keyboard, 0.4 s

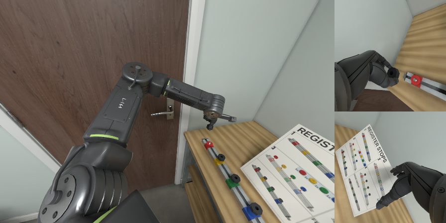R 480 236 -30, 0 100 0, 71 0 70, 81, tips 13 -10 103, 18 89 104, 3 90 105, -11 90 102, -24 88 86. L 226 398 439, 0 100 -1, -41 -1 -91, 17, tips 13 -19 104, 13 -58 105, 6 -38 53, -9 -36 47, -18 -35 43. Base. Camera 548, 0 57 82, 100 0 0

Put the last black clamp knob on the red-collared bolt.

L> d3 f32 s7 e1 x15
